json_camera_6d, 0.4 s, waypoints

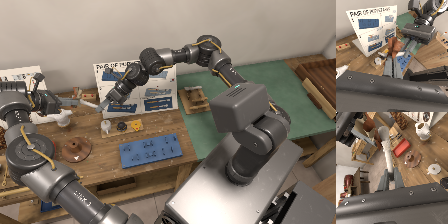R -276 -14 926, -76 62 20, -3 -34 94, 14. L -363 -38 886, 64 -2 77, 69 46 -56, 2. Base. Camera 1047, 5 -60 -80
{"right": {"position": [-0.276, -0.014, 0.926], "rotation": [-0.651, -0.708, -0.274, -0.032, -0.336, 0.941], "gripper": 0.014}, "left": {"position": [-0.363, -0.038, 0.886], "rotation": [0.336, -0.890, -0.308, 0.691, 0.455, -0.561], "gripper": 0.002}, "base": [0.000, 0.000, 0.000]}

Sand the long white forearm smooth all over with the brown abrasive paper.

{"right": {"position": [-0.276, -0.013, 0.926], "rotation": [-0.656, -0.701, -0.280, -0.040, -0.338, 0.940], "gripper": 0.000}, "left": {"position": [-0.361, -0.039, 0.887], "rotation": [0.336, -0.889, -0.311, 0.693, 0.457, -0.557], "gripper": 0.000}, "base": [0.000, 0.000, 0.000]}
